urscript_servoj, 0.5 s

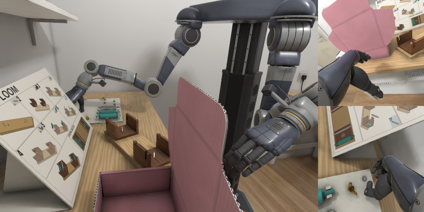R joints 31 38 7 67 21 -75 -55, 569 -452 33, 4 -13 -99, 97 25 1, 13, tips 17 27 106, 17 66 107, 6 44 73, -10 40 66, -21 39 59. L joints 35 7 0 114 45 -88 -31, 442 257 106, 18 -31 -93, -95 20 -25, 96, tips 15 12 123, 21 -106 124, 4 -106 125, -13 -107 122, -28 -104 102. Torso joints 578. Base. Camera 869 392 391, -67 -66 -34, -71 70 3
servoj([0.5330, 0.6550, 0.1270, 1.1640, 0.3656, -1.3092, -0.9539]) # right
rq_move(220) # right
set_thumb([0.017, 0.027, 0.106]) # right
set_index([0.017, 0.066, 0.107]) # right
set_middle([0.006, 0.044, 0.073]) # right
set_ring([-0.010, 0.040, 0.066]) # right
set_little([-0.021, 0.039, 0.059]) # right
servoj([0.6034, 0.1214, -0.0077, 1.9830, 0.7877, -1.5415, -0.5334]) # left
rq_move(0) # left
set_thumb([0.015, 0.012, 0.123]) # left
set_index([0.021, -0.106, 0.124]) # left
set_middle([0.004, -0.106, 0.125]) # left
set_ring([-0.013, -0.107, 0.122]) # left
set_little([-0.028, -0.104, 0.102]) # left
set_torso([0.578])
set_base([0.000, 0.000, 0.0000])

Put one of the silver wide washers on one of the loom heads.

servoj([0.5310, 0.6569, 0.1239, 1.1533, 0.3606, -1.3012, -0.9543]) # right
rq_move(215) # right
set_thumb([0.017, 0.025, 0.106]) # right
set_index([0.017, 0.068, 0.108]) # right
set_middle([0.006, 0.043, 0.074]) # right
set_ring([-0.010, 0.041, 0.066]) # right
set_little([-0.021, 0.039, 0.060]) # right
set_base([0.000, 0.000, 0.0002])
